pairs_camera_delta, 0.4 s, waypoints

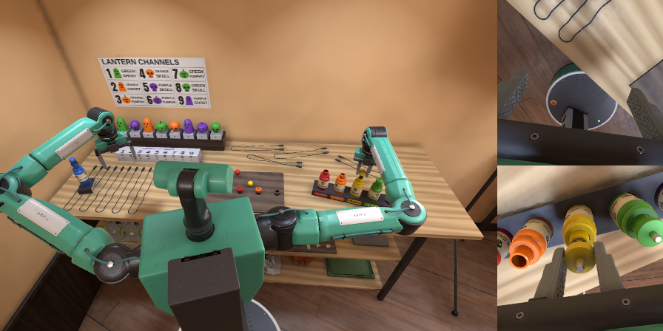R 526 33 1225, 2 76 65, 91 25 -33, 30. L -547 -20 1128, 3 76 65, 87 -34 36, 110. Base. Camera 1010, -2 -76 -65

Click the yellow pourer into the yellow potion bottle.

R: position x=-2 y=+1 z=+0 grip=-29 | L: position x=+0 y=+0 z=+0 rotation rx=+0.0 ry=+0.0 rz=+0.0 | base forward=+0 left=+0 turn_left=+0.0
